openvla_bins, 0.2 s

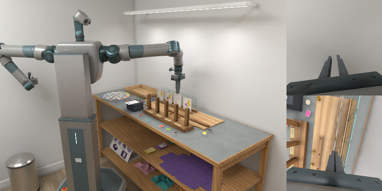R 308 -29 2133, 2 95 30, 80 -19 57, 2. L -1046 -162 2221, -36 -31 88, 93 -12 34, 22. Base. Camera 774, -2 -96 -30

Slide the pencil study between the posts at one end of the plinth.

122 98 117 128 128 128 1 128 128 128 128 128 128 43 128 128 128
